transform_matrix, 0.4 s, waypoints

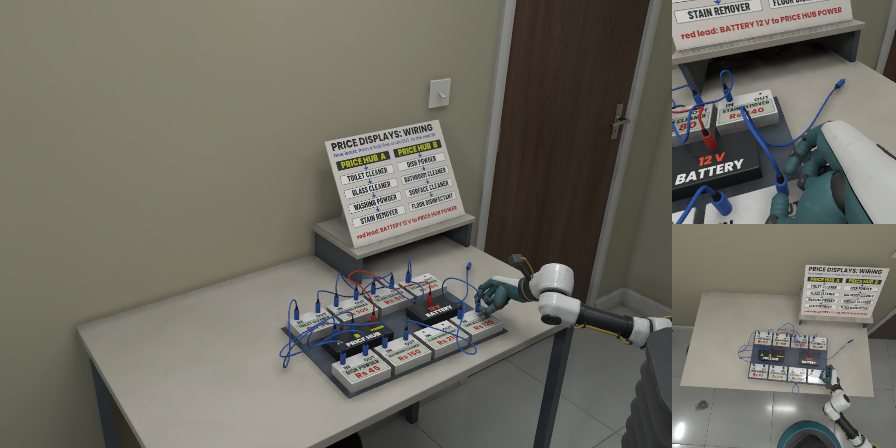R 482 -370 39, 63 20 -75, 31 -95 0, 10, tips 18 29 106, 18 65 108, 6 43 72, -10 41 62, -22 40 56. Base. Camera 465 1041 899, 24 -87 -42, -96 -27 2
matrix: 0.711 0.308 0.632 0.482 0.231 -0.951 0.203 -0.370 0.664 0.002 -0.748 0.039; gripper: 0.010; thumb: 0.018 0.029 0.106; index: 0.018 0.065 0.108; middle: 0.006 0.043 0.072; ring: -0.010 0.041 0.062; little: -0.022 0.040 0.056
base: 0.000 0.000 0.000

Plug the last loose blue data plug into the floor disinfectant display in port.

matrix: 0.712 0.308 0.632 0.461 0.232 -0.951 0.203 -0.377 0.663 0.002 -0.748 0.065; gripper: 0.009; thumb: 0.017 0.029 0.106; index: 0.017 0.065 0.108; middle: 0.006 0.043 0.074; ring: -0.010 0.040 0.066; little: -0.022 0.040 0.058
